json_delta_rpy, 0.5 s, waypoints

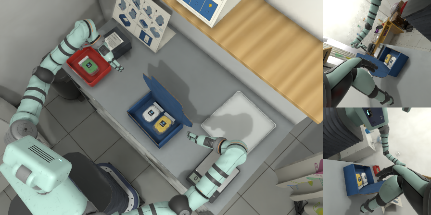R 590 -228 211, 16 40 -90, -50 82 27, 76, tips 13 -5 104, 18 84 105, 4 84 105. L 560 273 221, 24 -20 -95, 10 98 -18, 75, tips 12 4 105, 18 -83 106, 3 -84 105. Base. Camera 305 -369 1511, 19 25 -95, 73 -68 -3

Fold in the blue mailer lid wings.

{"right": {"position": {"x": 13.1, "y": 28.8, "z": -5.0}, "rotation": {"roll": 0.1, "pitch": 0.3, "yaw": -4.2}, "thumb": {"thumb_x": -0.1, "thumb_y": -0.1, "thumb_z": 0.0}, "index": {"index_x": 0.0, "index_y": 0.6, "index_z": 0.0}, "middle": {"middle_x": 0.0, "middle_y": -0.2, "middle_z": 0.0}}, "left": {"position": {"x": 45.6, "y": -83.2, "z": -10.0}, "rotation": {"roll": -6.4, "pitch": -2.8, "yaw": -16.0}, "grip": 0.92, "index": {"index_x": 0.0, "index_y": -0.2, "index_z": 0.0}, "middle": {"middle_x": 0.0, "middle_y": 0.3, "middle_z": 0.0}}, "base": {"forward": -0.4, "left": 0.9, "turn_left": 0.0}}
